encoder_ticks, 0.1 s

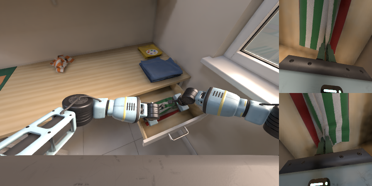R joints 91 46 -95 90 63 -54 -58, 544 -258 692, 23 9 -97, 90 35 25, 3. L joints 91 1 -103 83 50 -74 22, 453 -64 691, 26 -1 -97, -91 -35 -24, 7. Torso joints 405. Base. Head 0 52. Camera 190 0 1304, 62 0 -78, 0 -100 0
3080,2567,969,3069,2761,1430,1385,3,3084,2062,877,2988,2615,1206,2301,7,405,0,0,2048,2048,2634

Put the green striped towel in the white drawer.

3081,2566,969,3066,2769,1428,1377,0,3084,2063,878,2989,2615,1207,2300,7,405,0,0,2048,2048,2634
